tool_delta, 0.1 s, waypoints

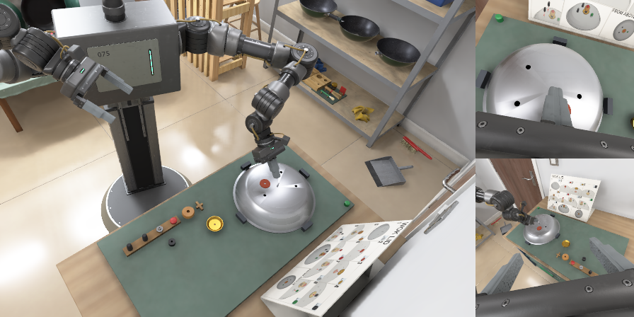R -245 583 638, 82 56 -14, -14 -4 -99, 110. L 234 931 703, 40 78 -48, -76 0 -65, 0. Base. Camera 1904, 8 77 63, 99 -10 0

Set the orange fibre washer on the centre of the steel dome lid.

L500500500500500501502 B500500500
